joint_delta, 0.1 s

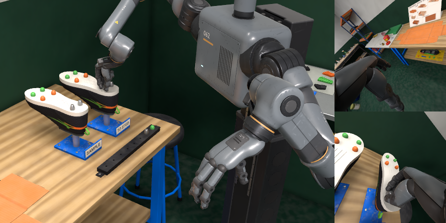R joints 92 111 -117 132 -126 81 -52, 352 -413 196, 1 1 -100, 17 -99 0, 9, tips 16 33 124, 24 57 125, 6 59 124, -13 40 62. L joints -6 50 42 131 64 -102 10, 413 473 382, 0 0 -100, -100 0 0, 96, tips 17 13 122, 29 -106 123, 6 -107 125, -18 -107 121. Torso joints 748. Base. Camera 880 1077 978, -42 -77 -49, -89 45 5

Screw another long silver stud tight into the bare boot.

R479395523387673589731491t502513496i499494498m500495498r500500497 L501501500501500499501500 B500500500
